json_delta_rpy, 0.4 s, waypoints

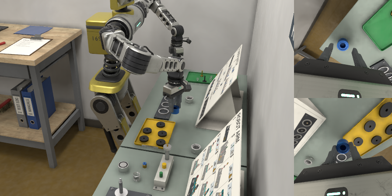R 327 -223 86, 0 -1 -100, -55 -84 0, 38. L 256 354 50, 0 0 -100, 46 -89 0, 60. Base. Camera 476 -1458 821, -19 85 -48, 98 21 -1

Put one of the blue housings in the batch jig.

{"right": {"position": {"x": -55.3, "y": 66.3, "z": -13.4}, "rotation": {"roll": 0.2, "pitch": 0.2, "yaw": -0.1}, "grip": 0.26}, "left": {"position": {"x": -0.1, "y": 0.0, "z": 0.1}}}
